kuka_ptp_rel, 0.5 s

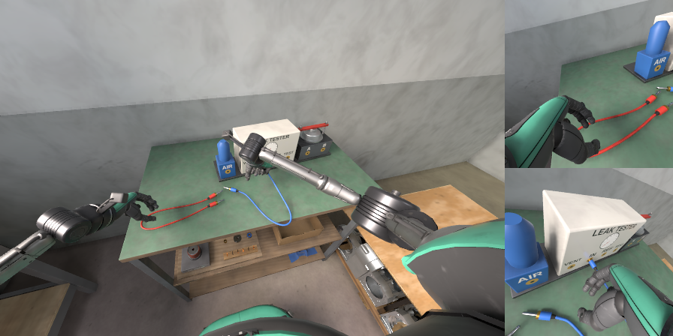R joints 46 31 -52 97 21 -95 99, 542 -144 914, 8 24 -97, 64 -76 -14, 28, tips 15 25 125, 23 68 126, 6 68 126, -10 40 66, -22 39 59. L joints 17 61 -34 112 45 -43 56, 480 211 889, 5 -42 -91, -100 -10 -1, 27, tips 15 -26 124, 24 -67 125, 6 -68 125, -10 -40 66, -21 -39 59. Torso joints 322. Base. Camera 104 -22 1383, 70 -20 -69, -26 -96 1

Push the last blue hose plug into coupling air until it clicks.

R: PTP_REL {A1 3.43, A2 -4.52, A3 -8.79, A4 -0.30, A5 -5.46, A6 -0.47, A7 -9.75}
L: GRIP(26.7)
